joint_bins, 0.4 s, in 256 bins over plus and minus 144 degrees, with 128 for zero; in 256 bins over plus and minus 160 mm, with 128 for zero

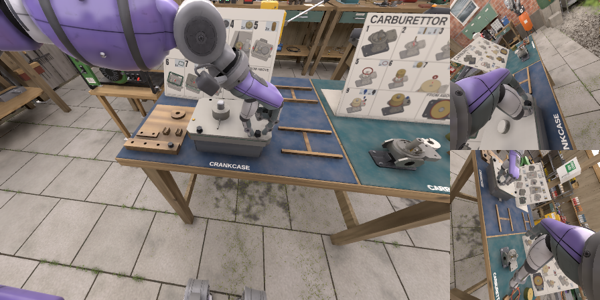R joints 80 138 -32 129 -47 46 137, 348 -385 242, 27 -32 -91, 76 65 0, 96, tips 15 -12 123, 21 106 124, 4 106 125, -13 107 122. L joints 142 35 -104 112 106 -42 -2, 456 -34 106, 1 -5 -100, -24 97 -5, 9, tips 16 -30 124, 15 -63 126, 6 -45 66, -10 -41 60. Torso joints 343. Base. Camera 185 10 354, 63 8 -77, 13 -99 0

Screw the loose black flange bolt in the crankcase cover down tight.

128 128 128 128 128 128 128 255 128 128 128 128 128 128 128 128 128 128 128 128 129 125 129 137 99 115 181 24 128 128 128 128 128 128 128 128 130 128 129 131 128 128 128 128
